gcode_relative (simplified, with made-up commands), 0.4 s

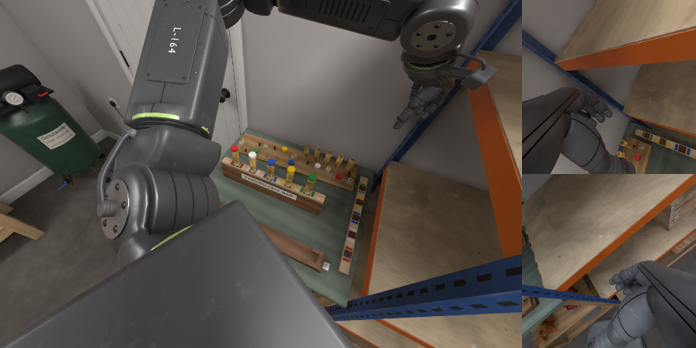R 263 -331 230, -14 87 -48, 76 -21 -62, 81, tips 13 -10 103, 18 89 104, 3 90 105, -11 90 102, -24 88 86. L 531 142 473, -1 1 -100, -99 14 1, 62, tips 13 -2 105, 18 -76 106, 3 -78 105, -10 -78 102, -24 -80 90. Base. Head 53 53. Camera 96 58 719, 36 49 -80, 80 -60 0

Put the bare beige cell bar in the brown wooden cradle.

T2 G91 G1 X17.6 Y-12.1 Z-92.7 A-0.1 B-0.2 C-13.4 S41.7
T2 M100 (thumb) 0.0 -4.7 0.0
T2 M100 (index) 0.0 5.3 0.0
T2 M100 (middle) 0.0 6.2 0.1
T2 M100 (ring) 0.0 8.0 0.0
T2 M100 (little) 0.3 10.0 1.2
